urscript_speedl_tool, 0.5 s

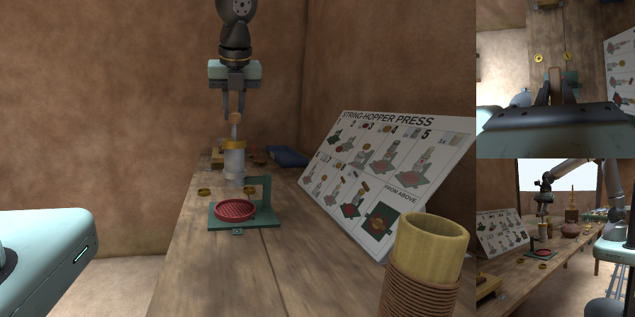R -12 27 544, -5 90 43, 99 0 10, 23. Base. Camera 1052, 0 25 97, 100 1 0

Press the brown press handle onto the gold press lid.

speedl(in_tool([-0.007, 0.000, 0.010, 0.00, 0.00, 0.00]), a=5)
rq_move(253)
set_base([0.000, 0.000, 0.000])
